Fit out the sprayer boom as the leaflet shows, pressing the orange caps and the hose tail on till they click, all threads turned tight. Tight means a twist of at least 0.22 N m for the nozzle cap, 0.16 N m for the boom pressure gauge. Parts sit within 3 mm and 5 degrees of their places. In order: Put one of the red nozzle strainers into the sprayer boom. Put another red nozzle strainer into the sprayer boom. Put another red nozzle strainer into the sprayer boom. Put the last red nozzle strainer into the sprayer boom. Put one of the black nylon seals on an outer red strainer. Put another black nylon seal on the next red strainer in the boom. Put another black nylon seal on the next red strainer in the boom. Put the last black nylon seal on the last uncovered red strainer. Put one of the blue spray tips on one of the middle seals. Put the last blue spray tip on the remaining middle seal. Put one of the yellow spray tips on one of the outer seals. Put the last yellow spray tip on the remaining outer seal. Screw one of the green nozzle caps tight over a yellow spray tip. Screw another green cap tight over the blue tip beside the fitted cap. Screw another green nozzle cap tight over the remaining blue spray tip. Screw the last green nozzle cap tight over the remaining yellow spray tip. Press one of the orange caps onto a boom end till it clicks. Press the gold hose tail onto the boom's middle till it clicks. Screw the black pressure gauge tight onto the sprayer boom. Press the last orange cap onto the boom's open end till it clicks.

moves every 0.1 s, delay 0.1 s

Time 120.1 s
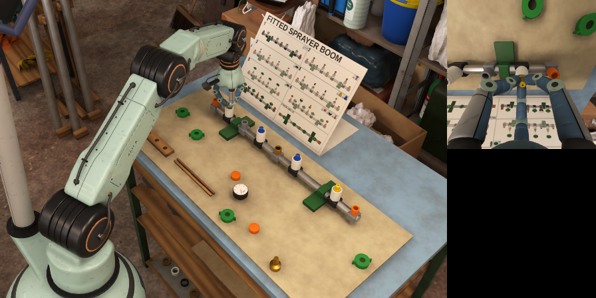C545 R505750550501600502481499598007t500490645i511507646m490506646e464666476

Rt500495500i504502500m496502500
Rt500487500i510506500m490506500
Ri508504501
Rt500492501i505503501m494504501
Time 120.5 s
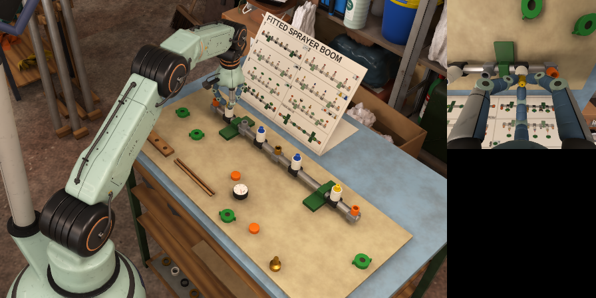C545 R505750550501600501481499598019t500483646i516510646m485509646e464666476

R500499500m498501501
R500493500
R499487500
R488485503
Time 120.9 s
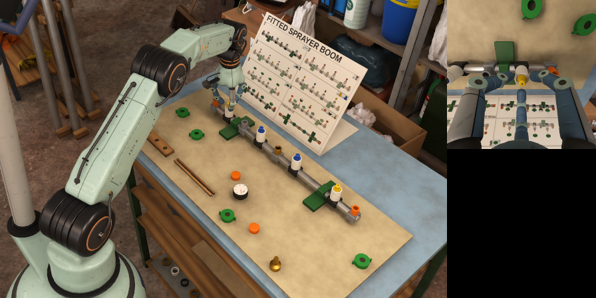C545 R505749550501600501481499598033t500475647i521513647m479512647e464666476

R476486507500499500500t500494500i505503500m495503500
R467496510500495500500t500491500i508504500m492505500
R462508511499490500500t500492500
R460514512500485500500m495503500
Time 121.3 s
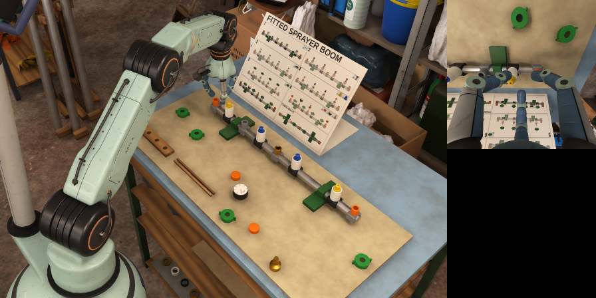C545 R496744553501600501478499598042t500470647i525515647m475514647e459662476

R461517512500482500500i502501500
R462519510500481500500
R463521510500480500500
R467520509500480501500
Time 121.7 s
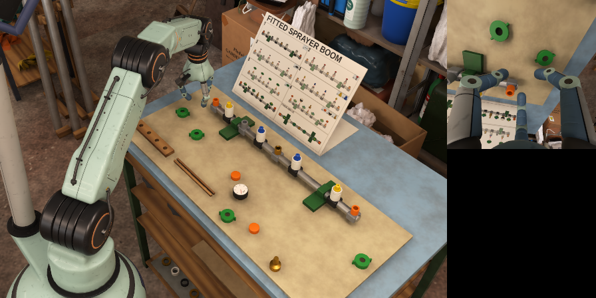C545 R479751558501600501454500589052t500466647i529517647m471517647e452662479

R472519508500480501500
R482514505500484500500
R490508503500488500500
R496504501501493500500
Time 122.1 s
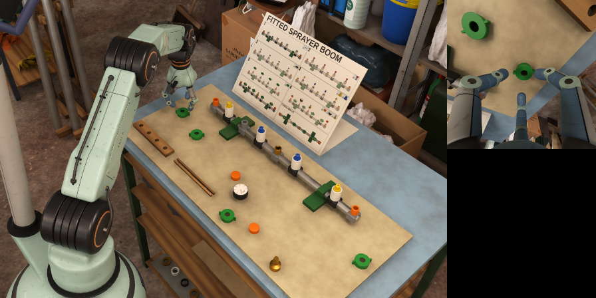C545 R467759561501600501431500572052t500466647i529517647m471517647e447664482

hold
hold
R500500500
hold
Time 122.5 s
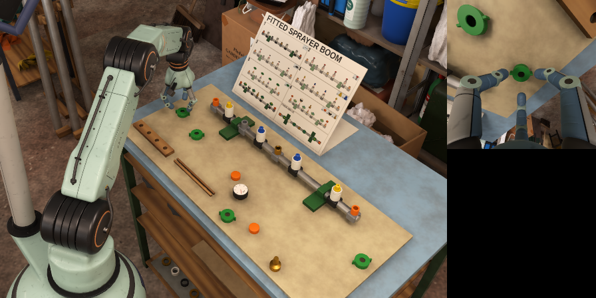C545 R466760561501600501427499568052t500466647i529517647m471517647e447664482

R500505500
R500509500
R500512500
R500512500
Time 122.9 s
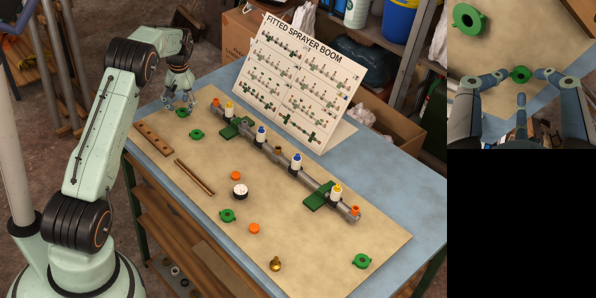C545 R466762561501600501427499568052t500466647i529517647m471517647e447665483

R500511500
R500510500t500505500i496498500m505497500
R500508500
R500506500t500505500i496498500m505497500
